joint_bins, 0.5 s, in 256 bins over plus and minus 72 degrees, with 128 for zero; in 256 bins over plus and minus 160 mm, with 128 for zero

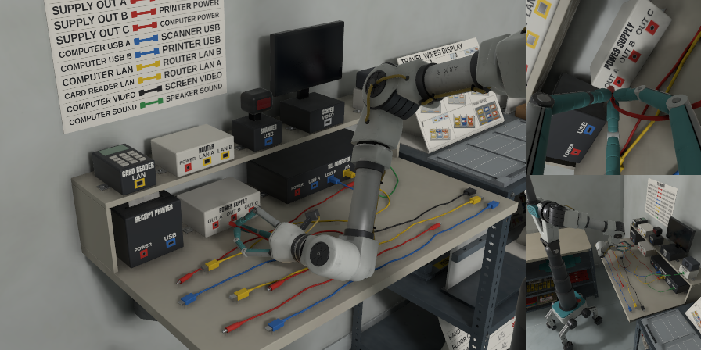R joints 69 31 -139 96 -7 -99 -32, 628 -270 910, 86 -46 -20, -18 10 -98, 3, tips 0 -9 199, 6 3 199, -6 3 199. Torso joints 483. Base. Camera 107 860 1621, 35 -84 -42, -93 -38 -1

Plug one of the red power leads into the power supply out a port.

120 129 136 116 123 136 125 0 128 128 128 128 128 128 128 128 128 128 128 128 128
